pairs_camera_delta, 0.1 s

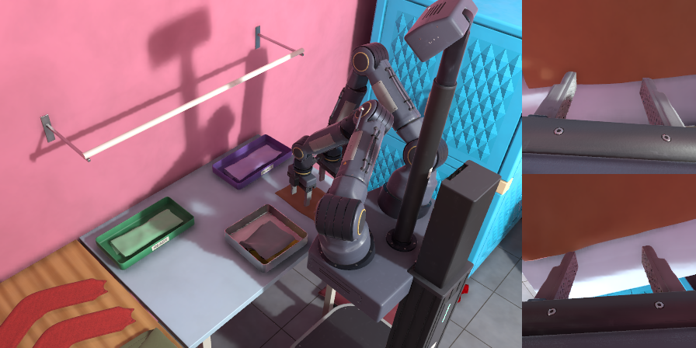R 255 36 1974, -1 77 64, -55 -53 64, 69. L 143 83 1916, -2 77 64, 55 54 -63, 69. Base. Camera 1351, 2 -76 -65

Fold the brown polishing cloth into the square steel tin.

R: position x=-13 y=+2 z=+1 rotation rx=+0.8 ry=-5.5 rz=-3.5 | L: position x=+2 y=+6 z=-3 rotation rx=+0.5 ry=-4.5 rz=-4.0 | base forward=+0 left=+0 turn_left=+0.0
